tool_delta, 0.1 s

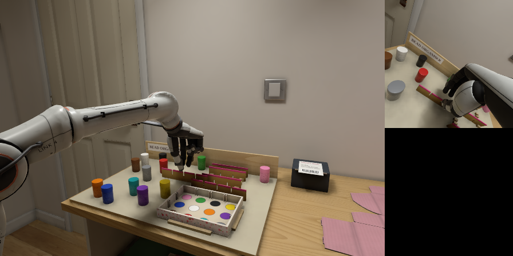R -42 327 832, 5 99 10, 42 -11 90, 15, tips 21 48 176, 34 85 178, 9 85 177, -14 57 94, -30 56 84. Base. Camera 410, -1 22 98, 100 2 0

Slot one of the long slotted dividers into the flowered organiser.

R500498523501501500501t500499500i500500500m500500500r500500499l500500500
